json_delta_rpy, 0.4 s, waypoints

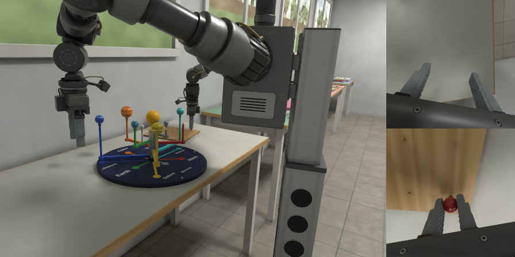R 458 -570 43, 0 0 -100, 24 -97 0, 21. L 474 371 231, 0 0 -100, -77 64 0, 65. Base. Camera -38 995 469, 29 -92 -26, -95 -30 3

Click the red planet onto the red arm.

{"right": {"position": {"x": -26.7, "y": 114.9, "z": 95.3}, "rotation": {"roll": 0.0, "pitch": 0.0, "yaw": 0.7}, "grip": 0.09}, "left": {"position": {"x": -0.5, "y": 0.3, "z": 0.2}}}
